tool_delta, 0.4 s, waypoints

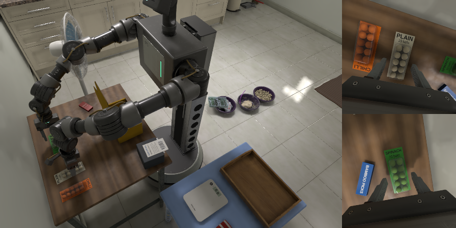R -600 1002 659, 3 96 -27, -84 -12 -53, 64. L -455 1008 480, -17 98 -12, -57 0 82, 67. Base. Camera 1827, 3 77 64, 100 -4 0

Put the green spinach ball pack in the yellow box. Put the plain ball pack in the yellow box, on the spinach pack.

R500499525500500500496 L500500523499501500494 B500500500
